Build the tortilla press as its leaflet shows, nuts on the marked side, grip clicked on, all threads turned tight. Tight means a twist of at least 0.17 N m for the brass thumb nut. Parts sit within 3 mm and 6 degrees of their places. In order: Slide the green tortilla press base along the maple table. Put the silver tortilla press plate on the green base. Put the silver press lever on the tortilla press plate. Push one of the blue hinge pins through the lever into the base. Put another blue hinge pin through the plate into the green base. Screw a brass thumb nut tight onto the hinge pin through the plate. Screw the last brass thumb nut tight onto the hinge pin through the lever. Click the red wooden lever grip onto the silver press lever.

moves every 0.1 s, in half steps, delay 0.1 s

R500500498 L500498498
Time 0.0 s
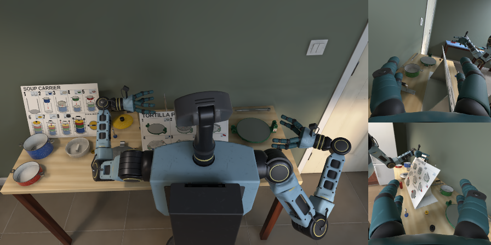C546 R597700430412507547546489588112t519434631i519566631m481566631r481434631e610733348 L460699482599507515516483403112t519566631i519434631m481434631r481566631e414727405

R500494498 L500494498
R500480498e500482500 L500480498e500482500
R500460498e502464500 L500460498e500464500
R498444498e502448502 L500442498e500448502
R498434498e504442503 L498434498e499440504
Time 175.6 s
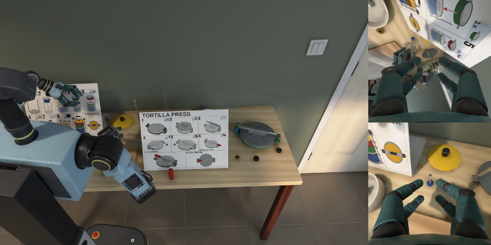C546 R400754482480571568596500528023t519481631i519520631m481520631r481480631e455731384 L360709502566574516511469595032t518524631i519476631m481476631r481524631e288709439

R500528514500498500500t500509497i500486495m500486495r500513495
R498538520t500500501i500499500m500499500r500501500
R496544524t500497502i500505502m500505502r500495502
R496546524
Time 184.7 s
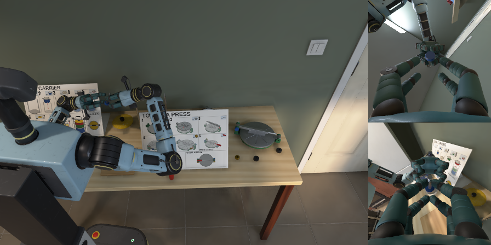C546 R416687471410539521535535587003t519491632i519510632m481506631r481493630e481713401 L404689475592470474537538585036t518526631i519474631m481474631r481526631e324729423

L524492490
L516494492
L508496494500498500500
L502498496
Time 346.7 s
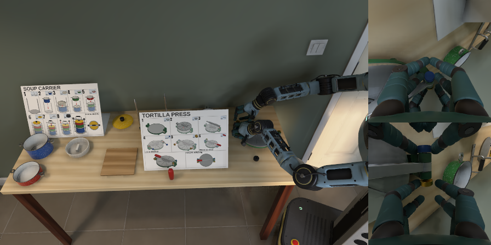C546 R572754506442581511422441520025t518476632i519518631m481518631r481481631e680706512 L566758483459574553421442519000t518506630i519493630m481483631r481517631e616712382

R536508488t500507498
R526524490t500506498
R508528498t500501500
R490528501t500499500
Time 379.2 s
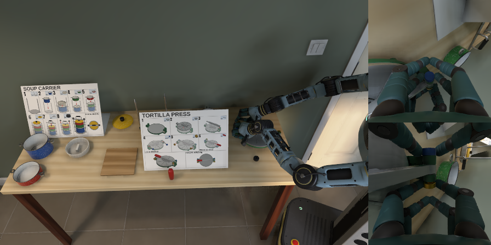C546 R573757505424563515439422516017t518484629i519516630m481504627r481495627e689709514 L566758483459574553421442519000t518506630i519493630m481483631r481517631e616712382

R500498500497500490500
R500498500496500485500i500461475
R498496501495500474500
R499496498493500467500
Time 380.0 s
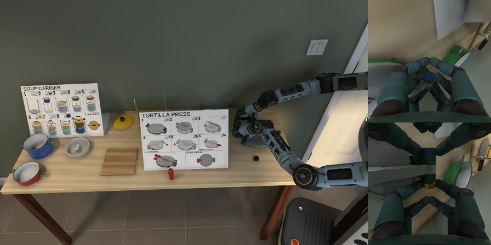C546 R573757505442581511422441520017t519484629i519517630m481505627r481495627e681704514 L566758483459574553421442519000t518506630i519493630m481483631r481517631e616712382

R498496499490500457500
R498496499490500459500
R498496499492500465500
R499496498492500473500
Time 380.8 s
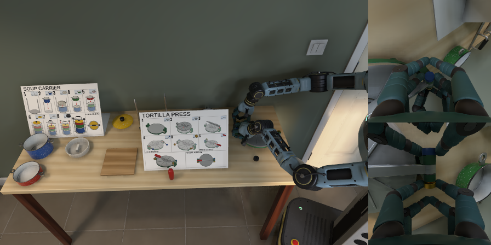C546 R572757505471596503407471524017t519484629i519517630m481505627r481495627e665697507 L566758483459574553421442519000t518506630i519493630m481483631r481517631e616712382

Ri501461475
Ri502461475
Ri502461474
Ri502461474
Ri502461474
Ri502461474
Ri502461474
Ri502461474
Ri502461474
Ri502461474
Ri502461474
Ri502461474
Ri502461474
Ri502461474
Ri502461474
Ri503461474
Ri503461474
Ri503461474
Ri503461474
Ri503461474
Ri503461474
Ri503461474
Ri503461474
Ri503461474
Ri503461474
Ri503461474
Ri503461474
Ri503461474
Ri504461474
Ri504461474
Rt500514495i502476489m500482490r500518490
Rt500501499i500498499m500498499r500502499
R501496498t500498500i500502500m500502500r500498500
Rt500498500i500502500m500502500
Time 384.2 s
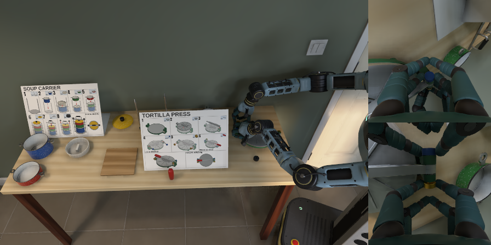C546 R573757505471596503407471524018t519483629i519517630m481505628r481494628e665697506 L566758483459574553421442519000t518506630i519493630m481483631r481517631e616712382

hold
hold
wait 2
R504498499501500504500
R504500499503500512500e516502514
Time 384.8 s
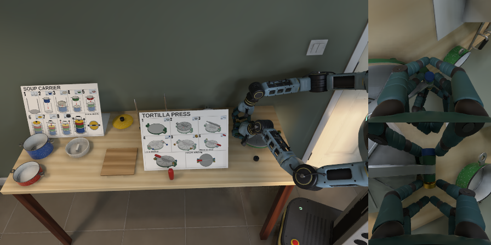C546 R572756505471596503407471524023t519481629i519520631m481507628r481492628e665697506 L566758483459574553421442519000t518506630i519493630m481483631r481517631e616712382

R504500499507500523500
R506500498510500537500
R505502496510500543500
R507502496509500539500t500501500i500499500
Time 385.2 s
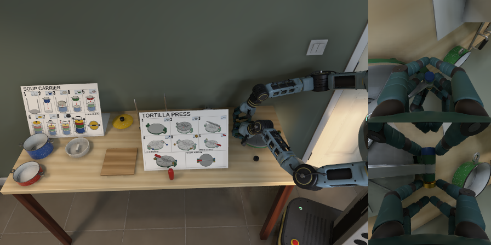C546 R573757505459591507412458522023t519481629i519520630m481508628r481492628e670698510 L566758483459574553421442519000t518506630i519493630m481483631r481517631e616712382

R505500495507500531500
hold
hold
hold
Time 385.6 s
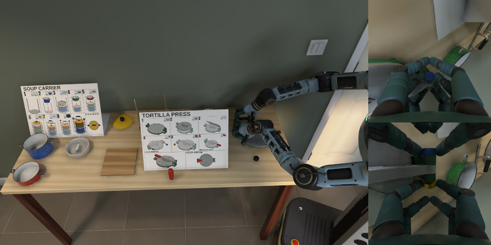C546 R573757505445583510420444521022t519481629i519519631m481508628r481492628e678702514 L566758483459574553421442519000t518506630i519493630m481483631r481517631e616712382

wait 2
Rt500497501i500496500m500505503r500495503
R501498498499500498500
Ri500501500m500506503r500493503
R501498498499500496500t500509497i500485494m500488495r500511495
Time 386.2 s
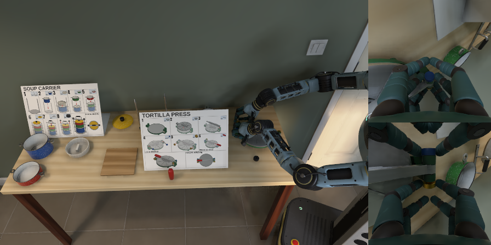C546 R573757505444583510420444521023t519479630i519518631m481510629r481490629e678702514 L566758483459574553421442519000t518506630i519493630m481483631r481517631e616712382

Rt500521492i500470484m500472484r500527484
R502498499499500496500t500527487i500461475m500463473r500537474
R502498499498500494500t500524488m500470477r500530478
R502498499499500488500t500525488i500462475m500470477r500531478
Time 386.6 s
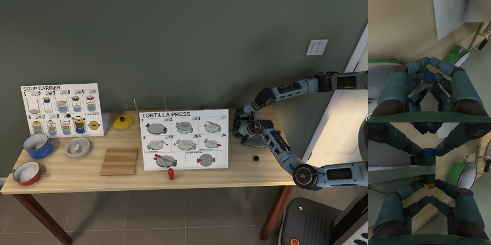C546 R573757505446584510419445521017t519483629i519516630m481504628r481495627e677702514 L566758483459574553421442519000t518506630i519493630m481483631r481517631e616712382

R500496500496500480500r500530478
R500496500495500474500
R500496500491500469500t500524488i500461474
R499496498491500469500
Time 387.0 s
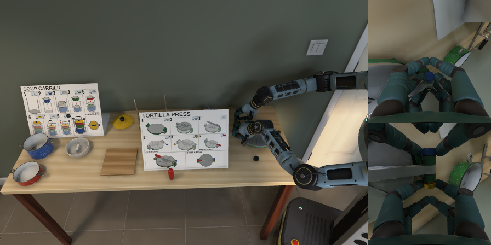C546 R573757505453588508415453522016t519483629i519516630m481505628r481495627e674700512 L566758483459574553421442519000t518506630i519493630m481483631r481517631e616712382

R499496498492500471500
R499496498494500479500
R501498498496500487500
hold
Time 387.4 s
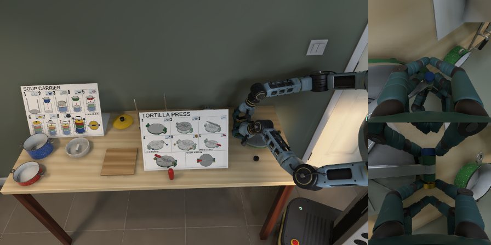C546 R572757505468595504408468524016t519483629i519516630m481505628r481495627e667697508 L566758483459574553421442519000t518506630i519493630m481483631r481517631e616712382

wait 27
Rt500519492i500467481m500475483r500525483
Rt500508498i500486495m500490495r500510495
R504496499t500499500i500501500m500501500r500499500
Rt500498500i500503500m500502500r500498500
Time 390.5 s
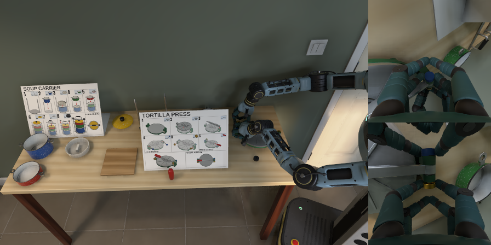C546 R572757505470595503408470524018t519483629i519516630m481505628r481494628e665696507 L566758483459574553421442519000t518506630i519493630m481483631r481517631e616712382

Rr500498500
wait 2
Ri500499500
hold
R501498498502500508500
R503500497505500517500
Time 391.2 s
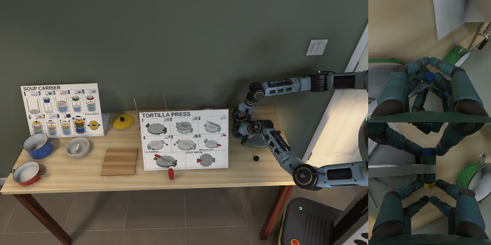C546 R573757505470595503408470524022t519481629i519519630m481507628r481492628e665696507 L566758483459574553421442519000t518506630i519493630m481483631r481517631e616712382

R504502499510500535500
R506502498513500546500
R508502498514500548500
R507500496510498541500
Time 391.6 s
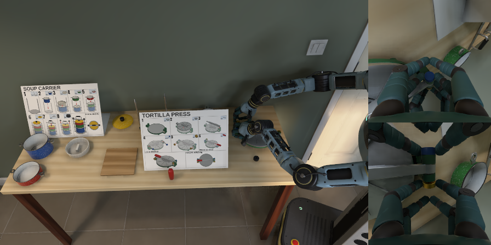C546 R573757505454589508414454522023t519480629i519519630m481507628r481492628e672699511 L566758483459574553421442519000t518506630i519493630m481483631r481517631e616712382

R505498495506498527500
hold
R501498498502500508500i500499499
R501498498
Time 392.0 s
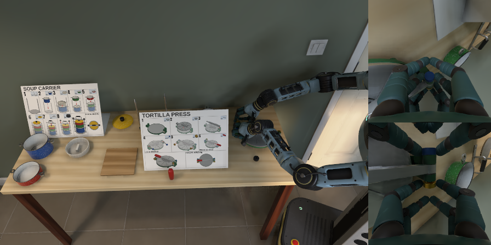C546 R573757505442580511422441520023t519480629i519520631m481507628r481492628e680703514 L566758483459574553421442519000t518506630i519493630m481483631r481517631e616712382

Rt500501499i500498499
hold
Rt500499501i500501501m500503502r500497502
Rt500503500i500492497m500497499r500503499
R501498498499500498500t500514496i500476490m500482491r500519491
Rt500524489i500462478m500468478r500532478
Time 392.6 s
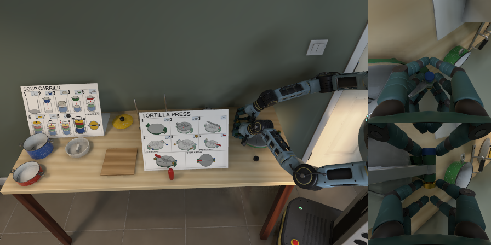C546 R573757505441580511423440520022t519480630i519519630m481507629r481492629e680703514 L566758483459574553421442519000t518506630i519493630m481483631r481517631e616712382

R501498498499500496500t500524488i500462476m500469476r500531477
Rt500525488i500462476m500468476r500531477
R503496497499500496500
R503494497498500494500
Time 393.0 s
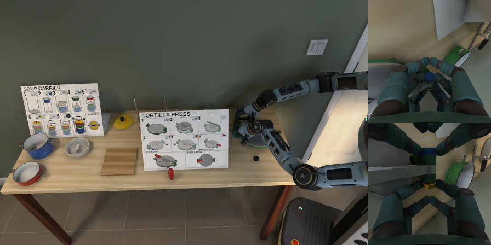C546 R572757505442581511422441520017t519483629i519516630m481504628r481495628e679703514 L566758483459574553421442519000t518506630i519493630m481483631r481517631e616712382

R503494497497500490500t500523489i500462476
R501492498495500483500e469480494
R501492498492500473500
R501492498491500467500
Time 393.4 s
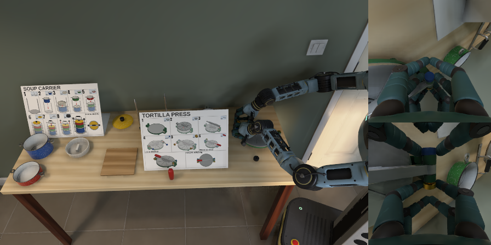C546 R572757505447584510418447521016t519483629i519516630m481504628r481495628e677702513 L566758483459574553421442519000t518506630i519493630m481483631r481517631e616712381

R501492498490498463500
R501490498490498465500
R501490498492498471500
R503490497494500479500
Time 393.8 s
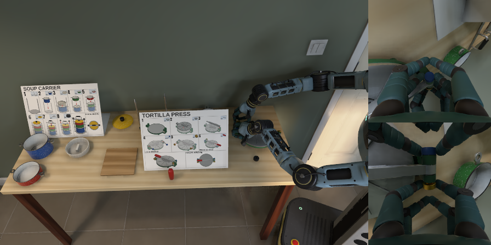C546 R572758505464593505410464523016t519483629i519515629m481504628r481495628e670698510 L566758483459574553421442519000t518506630i519493630m481483631r481517631e616712381

hold
R503490497498500494500
hold
hold
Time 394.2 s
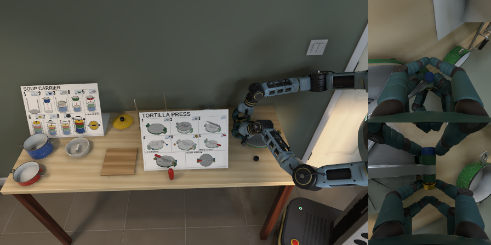C546 R572758505471596504407471524016t519483629i519515629m481504628r481495628e665696507 L566758483459574553421442519000t518506630i519493630m481483631r481517631e616712381

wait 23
Rt500516493i500475487m500478486r500522486 Lt500499500
Rt500504499i500494498m500495498r500506498 Lt500504501i500497500m500501499r500498499
Rt500498500i500502500m500502500r500498500 Lt500512501i500489501m500497500r500503500
Rt500498500i500502500m500502500r500498500 Lt500516501i500484501m500495500r500506500
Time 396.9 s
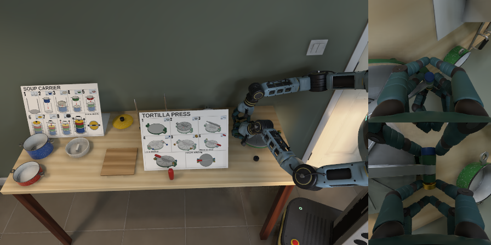C546 R572757505471596504407471524018t519482629i519516630m481505628r481494628e665696507 L566758483459574553421442519000t518508631i519492630m481482631r481517631e616712381

Lm500495500r500506500
R503496497
Ri500499499 Lr500502500
hold
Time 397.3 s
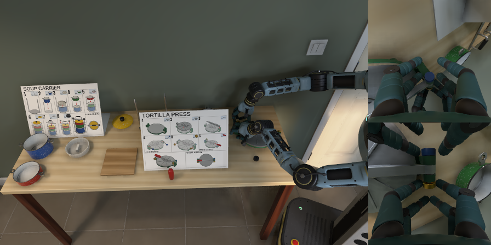C546 R573757505471596503407471524023t519480629i519519630m481507628r481492628e665696507 L566758483459574553421442519030t518523631i519477631m481477631r481523631e616712381

Ri500498499
Rt500501499
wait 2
Ri500497499
Rt500501500
L503496497
Ri500497499 L505494495
L507488494
Rt500502500i500496499 L510482491501500498500
L510480493505502495500
